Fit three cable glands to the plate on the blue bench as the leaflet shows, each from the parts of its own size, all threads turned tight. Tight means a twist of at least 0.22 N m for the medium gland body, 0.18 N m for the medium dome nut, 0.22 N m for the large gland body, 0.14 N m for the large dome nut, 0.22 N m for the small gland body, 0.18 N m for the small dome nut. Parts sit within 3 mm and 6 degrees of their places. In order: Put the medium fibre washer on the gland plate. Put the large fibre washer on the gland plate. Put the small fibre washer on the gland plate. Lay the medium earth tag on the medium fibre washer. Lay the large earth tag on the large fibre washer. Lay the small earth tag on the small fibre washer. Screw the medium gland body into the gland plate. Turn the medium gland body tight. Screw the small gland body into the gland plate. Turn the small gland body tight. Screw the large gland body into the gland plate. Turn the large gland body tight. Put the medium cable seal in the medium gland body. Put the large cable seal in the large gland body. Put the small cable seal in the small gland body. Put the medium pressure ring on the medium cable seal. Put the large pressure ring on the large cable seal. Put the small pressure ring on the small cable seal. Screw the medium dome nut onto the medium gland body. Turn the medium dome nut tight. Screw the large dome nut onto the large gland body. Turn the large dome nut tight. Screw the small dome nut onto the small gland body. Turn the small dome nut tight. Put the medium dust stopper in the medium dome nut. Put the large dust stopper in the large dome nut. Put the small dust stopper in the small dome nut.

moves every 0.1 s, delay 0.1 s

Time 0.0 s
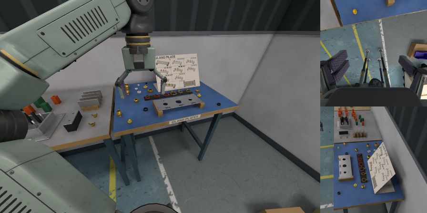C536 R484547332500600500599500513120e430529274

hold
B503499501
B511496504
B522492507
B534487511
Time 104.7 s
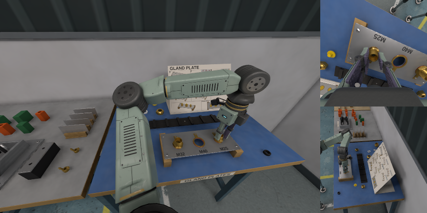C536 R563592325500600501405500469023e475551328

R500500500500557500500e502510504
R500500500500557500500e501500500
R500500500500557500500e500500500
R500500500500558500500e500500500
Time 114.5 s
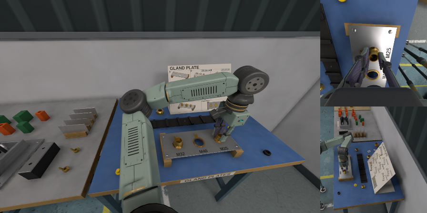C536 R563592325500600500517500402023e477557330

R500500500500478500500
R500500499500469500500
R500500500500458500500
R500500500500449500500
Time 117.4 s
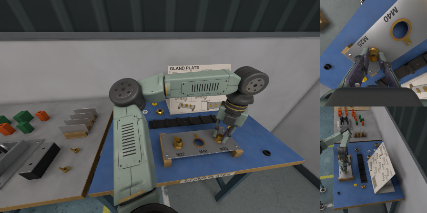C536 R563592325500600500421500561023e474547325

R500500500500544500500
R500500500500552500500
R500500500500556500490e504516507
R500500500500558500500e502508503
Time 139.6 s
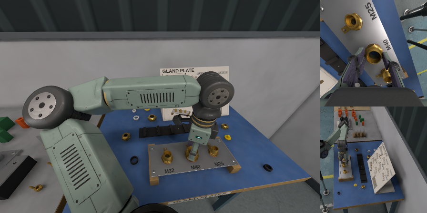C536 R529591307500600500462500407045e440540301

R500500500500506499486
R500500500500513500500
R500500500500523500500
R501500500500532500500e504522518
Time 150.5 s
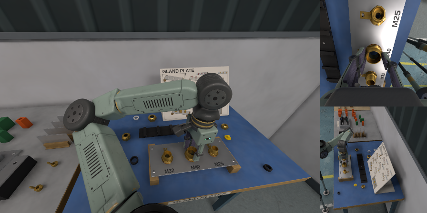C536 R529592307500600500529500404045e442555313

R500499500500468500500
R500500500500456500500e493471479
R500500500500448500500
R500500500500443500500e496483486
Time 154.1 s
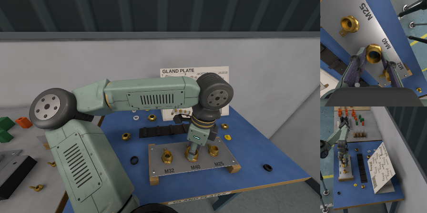C536 R529591307500600500443500418038e440546306

R500500500500552500500e506527520
R500500500500555500500e504517512
R501500500500557500490e502506505
R500500500500557500500e500502501
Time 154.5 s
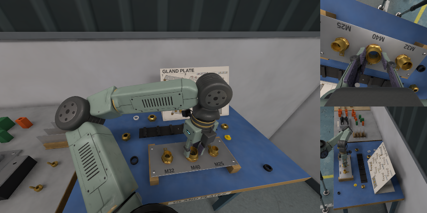C536 R529591307500600500402500478038e442554311

R500500500500557500500e499497498
R500500500500557500500e499498498
R500500500500557500500e500502501
R500500500500557500500e501501501
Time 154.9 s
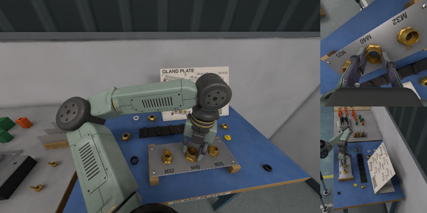C536 R529591307500600500417500556038e442554311

R500500500500557500500e501501501
R500500500500558500500e500498499
R500500500500557500500e500497498
R500500500500557500500e500497498
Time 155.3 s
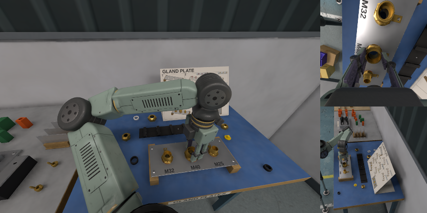C536 R529592307500600500495500600038e441553311

R500500500500557500500e501503502
R500501500500557500500e501501501
R500500500500558500500e501499500
R500501500501558500500e500498499
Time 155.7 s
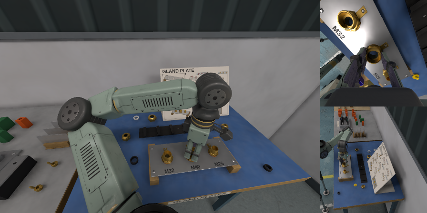C536 R529591307500600500562500578038e442553311

R500501500501557500500e500500500
R500500500500558500500e499498499
R500500500500558500500e500501500
R500500500500558500500e501503502
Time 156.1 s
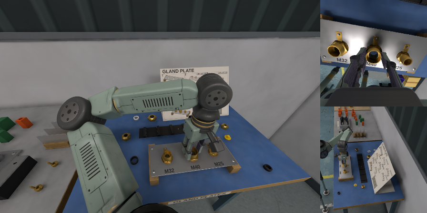C536 R529592307500600500600500508038e442553311

R500500500500558500500e500502501
R500500500500558500500e499497498
R500500500500556500500e499497498
R500500500500558500500e502507505
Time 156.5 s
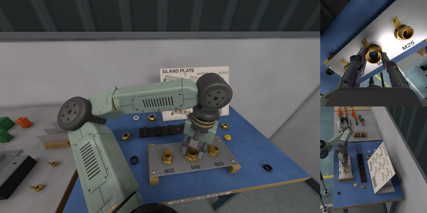C536 R529592307500600500566500425038e442553311

R500500500500553500500
R500500500500534500500
R500500500500514500500
hold
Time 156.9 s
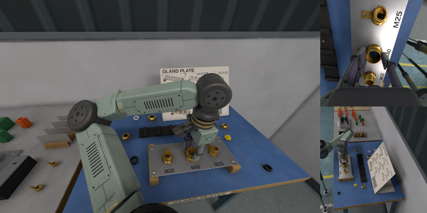C536 R529592307500600500521500402038e444560315

hold
R500500500500494500510e497494496
R500500500500487500507
R500500500500478500500
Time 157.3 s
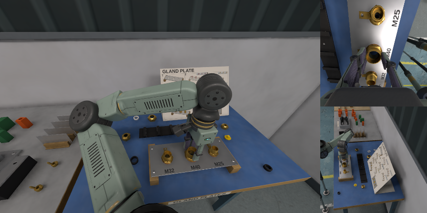C536 R529592307500600500526500403041e443558314

R500500500500469499500
R500500500500458500500e491472480
R500500500500451500500
R500500500500448500500e495475481
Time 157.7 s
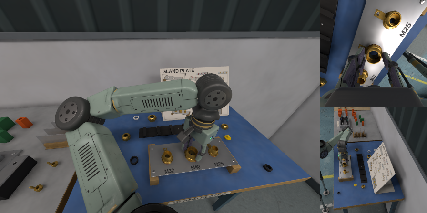C536 R529592307499600500569500427045e440547307

R500500500500447499500e498492493
R500500501500447499500e499500499
R500500501500446500500e500500500
R500500500500446500500e500500500
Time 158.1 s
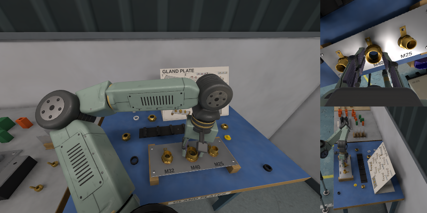C536 R529592307500600500600500495045e440545305

R500500500500446500500e500500500
R500500500500446500500e499498498
R500500500500446500500e500500500
R500500500500446500500e500502501
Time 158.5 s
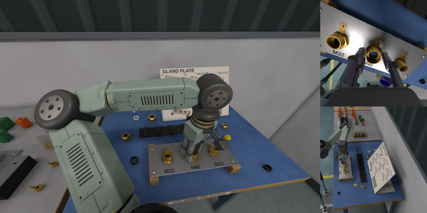C536 R529592307500600500575500566045e440544304

R500500500500446500500e500503502
R500500500500447500500e500500500
R500500500500446500500e499498498
R500500500500446500500e499497497
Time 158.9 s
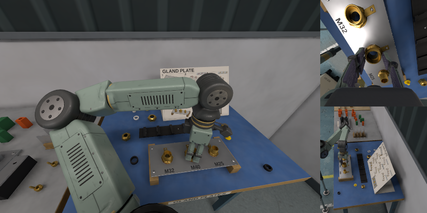C536 R529592307500600500508500600045e440544304

R500500500500446500500e499500500
R500500500500447500500e500504503
R500500500500447500500e500504503
R500500500500447500500e499499499
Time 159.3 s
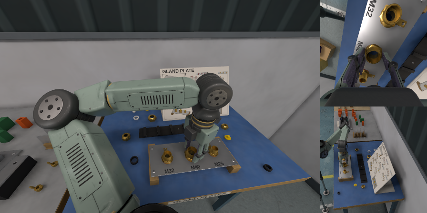C536 R529592307500600500436500577045e440545305

R500500500500447500500e499496497
R500500499500447500500e499499499
R500500500500451500500e500499499
R500500500500467500500e500499499
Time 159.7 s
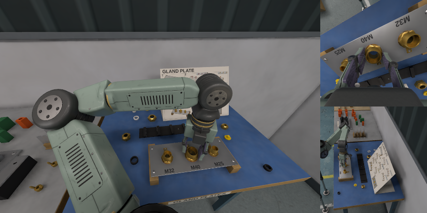C536 R529592307500600500401500511045e440544304

R500500500500487500500
hold
hold
R500500500500506500486
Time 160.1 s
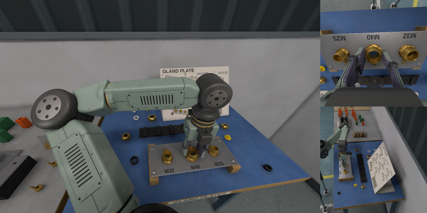C536 R529592307500600500400500491045e439544304

R500500500500513500500
R500500500500522500500
R500500500500531500500
R501500500500542500500
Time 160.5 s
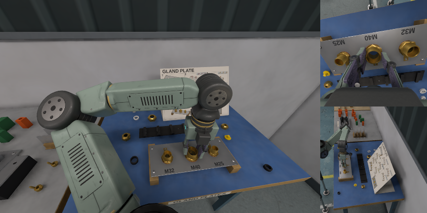C536 R529592307500600500401500514038e440549308

R501500500500549500500e505520515
R501500500500552500500e502509507
R500500500500554500490e499499499
R500500500500553500500e499498498
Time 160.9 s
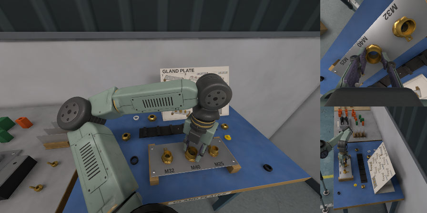C536 R529592307500600500441500581038e442554311

R500500500500553500500e500500500
R500500500500553500500e500499500
R500500500500554500500e499498499
R500500500500554500500e500501500
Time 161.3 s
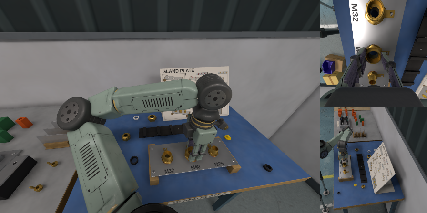C536 R529592307500600500503500600038e442553311

R500500500500554500500e501503502
R500500500500554500500e500500500
R500500500500551500500e500500500
R500500500500533500500
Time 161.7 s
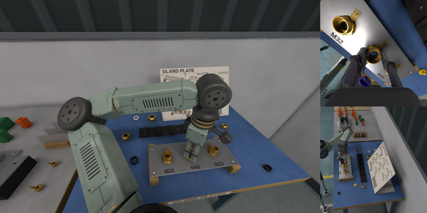C536 R529592307500600500572500570038e442554311

R500500500500513500500e500500500
hold
hold
R500500500500500500515
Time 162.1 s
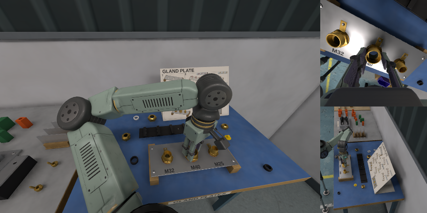C536 R529592307500600500584500554038e442554311

hold
hold
hold
R500500500500499500500
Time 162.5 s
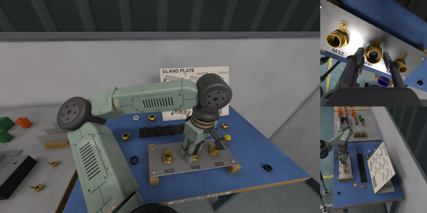C536 R529592307500600500584500554053e442554311

R500501500500493500500
R500502500500487500500
R500506500500490500500
R500509500
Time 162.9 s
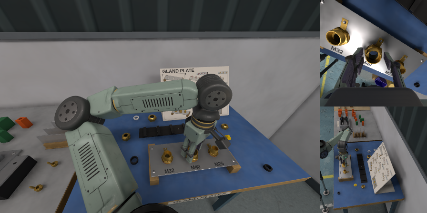C536 R529593307500600500577500563053e441552310

R500507500500499500500
hold
hold
hold
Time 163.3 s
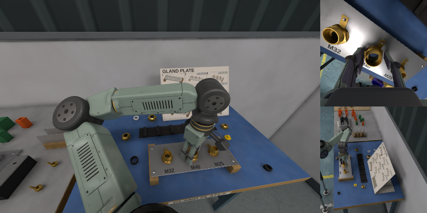C536 R529595307500600500576500565053e441552310

R500500500500500500485
hold
hold
hold
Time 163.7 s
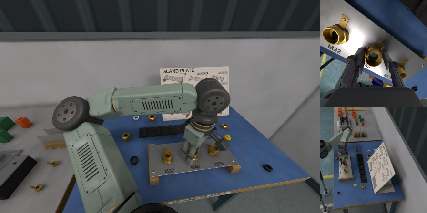C536 R529595307500600500576500565046e441552310

hold
hold
R500500500500507500500
R500500500500520500500e502509506
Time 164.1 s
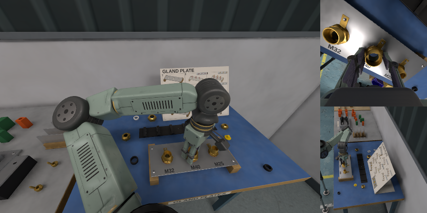C536 R529595307500600500578500562046e441553310

R500500500500526500500e501503502
R500500500500521500500e499497498
R500500500500513500500
R500500500500506500500
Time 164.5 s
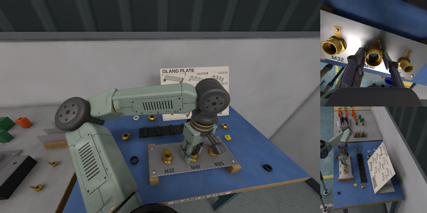C536 R529595307500600500593500538046e441554311

hold
hold
R500500500500501500510
R500500500500501500507
hold
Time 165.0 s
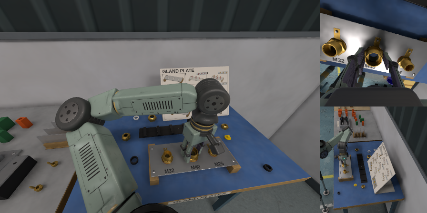C536 R529595307500600500593500536049e441554311

hold
R500491500
R500475500
R507465500500501500500
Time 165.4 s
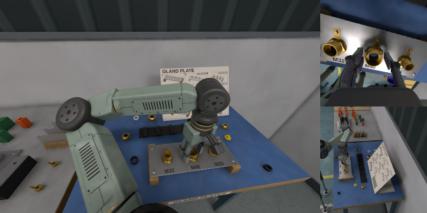C536 R529592307500600500593500536053e442552310

R520464498500503500500
R534474497500504500500
R546488495500504500500
R552502495500504500500
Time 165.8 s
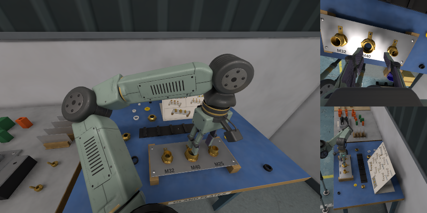C536 R539579306500600500595500532053e455543315

R555508495500504500500e556497525
R554510495500504499500e556504524
R555512495500505499500
R553511495501505499500e555505514
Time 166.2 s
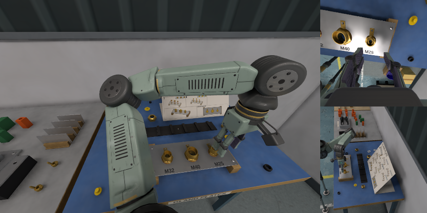C536 R561582304499600500596501526053e478541324

R554511494500504499500e558513514
R553512495500504499500e555512509
R553513495500504499500
R551516495500505499500
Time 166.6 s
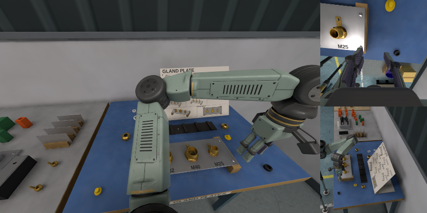C536 R583587302499600500598501520053e502544327

R549522495500505499500
R540527497501504499500
R527530498
R514525499500501499500
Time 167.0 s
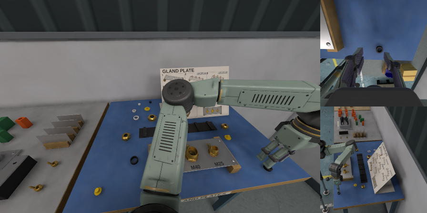C536 R602596300499600500599501514053e518549327

R504513500500501499500
hold
hold
R500500500
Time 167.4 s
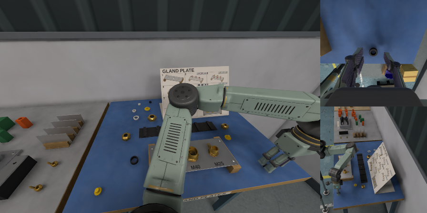C536 R604601300500600500599500513053e518550327

R500503500500500500485
R499508501
R499511501
R500511501
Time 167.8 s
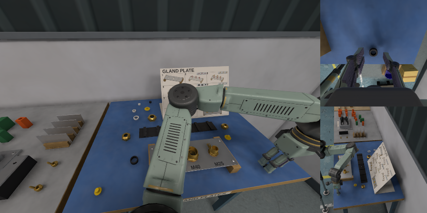C536 R603603300500600500599500513042e518552328

R500507500
hold
hold
R500500500
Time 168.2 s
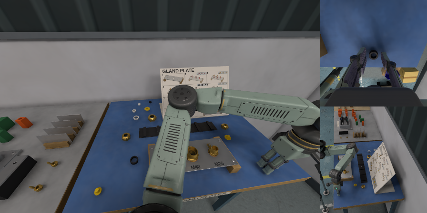C536 R603605300500600500599500513038e518552328

hold
R500500500500499500477
hold
hold
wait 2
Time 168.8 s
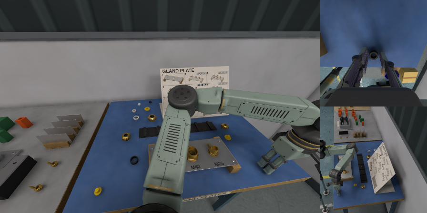C536 R603605300500600500599500514024e518552328

hold
hold
hold
R500495500500500500490
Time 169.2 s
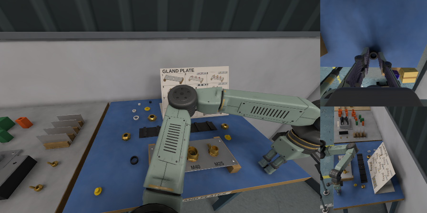C536 R603605300500600500599500514022e518552328

R500487500
R497476500
R492465500
R481462501
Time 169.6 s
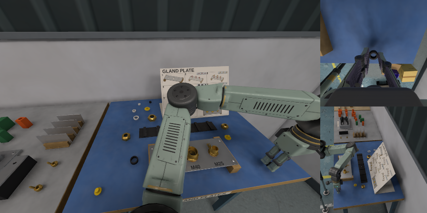C536 R602596300500600500599500514022e517548327

R467466501
R455476502
R448485502
R445492502
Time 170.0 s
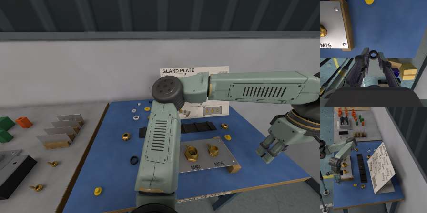C536 R585585301501600501599499514022e501544327

R445495502
R444496503
R444496503
R445496502
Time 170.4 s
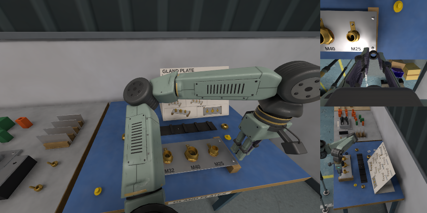C536 R562583302501600500599499514022e479547327

R444495502e446511489
R444495503e441503479
R444495502e441500472
R444496502e440500465
